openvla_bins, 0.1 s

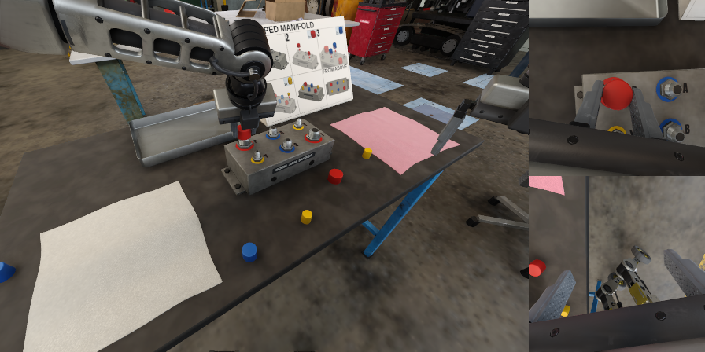R 359 -24 341, 0 71 70, 76 46 -46, 110. L -49 -109 485, -13 31 94, 96 -20 19, 33. Base. Head 0 45. Camera 382, 0 -71 -71

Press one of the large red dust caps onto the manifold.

128 128 128 128 128 128 255 128 132 132 128 128 128 0 128 128 128 128 128
